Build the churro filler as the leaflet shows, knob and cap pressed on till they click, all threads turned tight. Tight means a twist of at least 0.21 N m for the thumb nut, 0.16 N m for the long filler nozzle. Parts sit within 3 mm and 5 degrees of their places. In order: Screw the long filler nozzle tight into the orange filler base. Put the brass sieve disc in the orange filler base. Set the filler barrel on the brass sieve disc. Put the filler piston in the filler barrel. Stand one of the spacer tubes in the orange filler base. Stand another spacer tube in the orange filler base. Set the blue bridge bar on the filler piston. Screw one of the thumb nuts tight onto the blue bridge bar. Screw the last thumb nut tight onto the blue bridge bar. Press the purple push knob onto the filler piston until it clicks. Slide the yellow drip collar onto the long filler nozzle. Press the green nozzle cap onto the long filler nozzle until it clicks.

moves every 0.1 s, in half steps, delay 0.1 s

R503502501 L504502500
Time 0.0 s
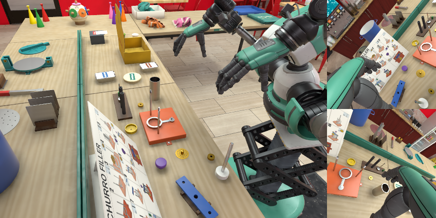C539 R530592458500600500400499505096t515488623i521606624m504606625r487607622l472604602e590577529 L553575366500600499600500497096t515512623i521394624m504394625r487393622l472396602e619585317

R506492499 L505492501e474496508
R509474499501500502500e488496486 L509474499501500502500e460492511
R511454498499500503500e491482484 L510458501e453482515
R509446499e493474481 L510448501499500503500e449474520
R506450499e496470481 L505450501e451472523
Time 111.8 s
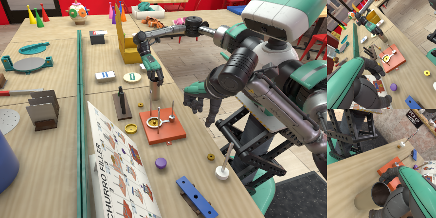C539 R492646491500600500564500423066t515507624i524587625m507587626r490540566l479539560e548593552 L530595360501600500534500406045t515483624i523423625m506423625r490460566l479461559e607591323

R505500501500500500500t500505500i500495500m500495500
Rt500504500i500495500m500495500
Rt500504500i500495500m500495500
R503500501t500504500i500495500m500495500
Rt500502500i500499500m500498499
Rt500509499i499496500m499496499r500500498l500500498
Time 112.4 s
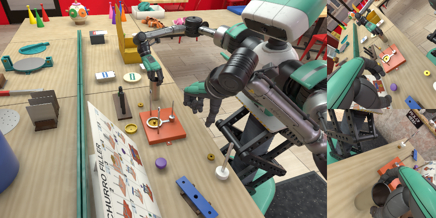C539 R493646491500600500564500423052t516512625i524580625m507580626r490540566l479539560e548593552 L530595360501600500534500406045t515483624i523423625m506423625r490460566l479461559e607591323

Rt500516498i499494499m499493498r500500497
Rt501517498i499492499m500492498l501500497
Rt501518498i499490499m500490498r500500497
Rr500500497l501500498
Rm500490498r500500497l500500498
R504492502t500517497r500500497l500500498
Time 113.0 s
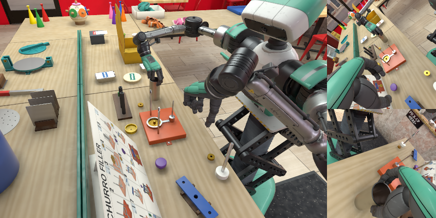C539 R493646491500600500564500423050t516515625i524579625m506580625r490540562l479539556e548593551 L530595360501600500534500406045t515483624i523423625m506423625r490460566l479461559e607591323

R503480501
R503458498r500501497l500501498e474486476
R504436495e473480474
R505412488e468478468
R504396479499498498500t501518497r499501498l500501498e463472459
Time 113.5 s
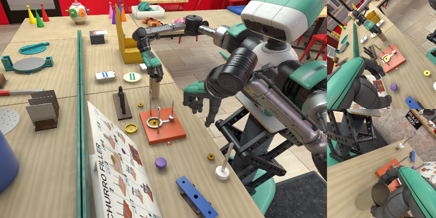C539 R492638490500600500564500423050t515514624i524579625m506579625r491541558l479540553e548591551 L530595360501600500534499406045t515483624i523423625m506423625r490460566l479461559e606591323

R503390466499496498500
R504394451499494498500
R503404434498492497500r500502499l500501500
R502410423496492498500
R502422411496490498500e441462402
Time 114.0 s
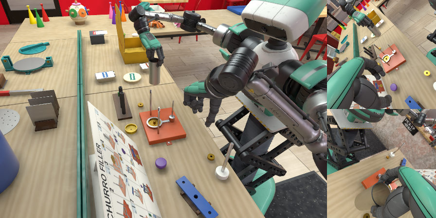C539 R492612480502600499567498426050t515514624i524579625m506579625r490542556l478541551e542584544 L530595360501600500534499406045t515483624i523423625m506423625r490460566l479461559e607591323

R504432403496490498500e445462393
R505444396496490498500e448468382
R504460391495488496500e452476373
R503486390495488496500e460488371
R503512392495488496500e467500371
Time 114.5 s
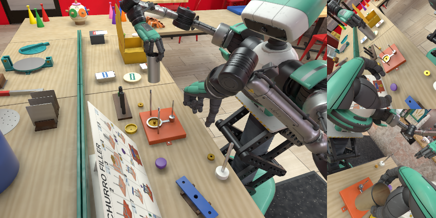C539 R492596454505600496574493433050t515514624i524579626m506579625r490543556l478542551e531575523 L530595360501600500534499406045t515483624i523423625m506423625r490460566l479461559e607591323

R504550410496490498500
R506582434497494499500
R505606465497496499500
R504610484e488552468
R505600497e489544474
